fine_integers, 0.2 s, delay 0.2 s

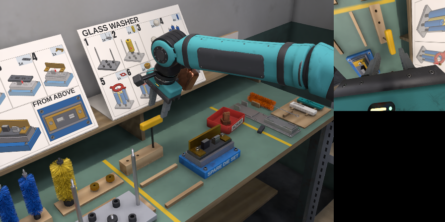R 808 144 200, 33 0 -94, 94 4 33, 48. Camera 19 713 749, 69 -53 -50, -62 -78 -4
80815,14373,19958,19965,20781,3404,4829

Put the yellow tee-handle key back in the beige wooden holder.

75733,12987,20668,18107,18867,6008,4829
